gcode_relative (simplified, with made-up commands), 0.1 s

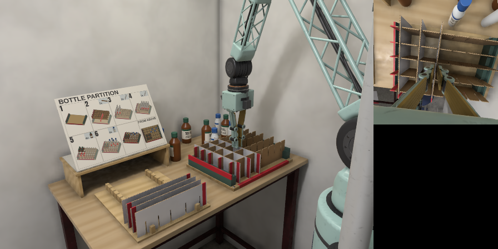R 637 -174 122, 0 0 -100, 0 -100 0, 12. Camera -199 757 620, 75 -58 -31, -62 -78 -4

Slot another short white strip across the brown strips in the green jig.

G91 G1 X-0.3 Y7.0 Z9.6 A0.0 B-0.2 C1.5 S12.0
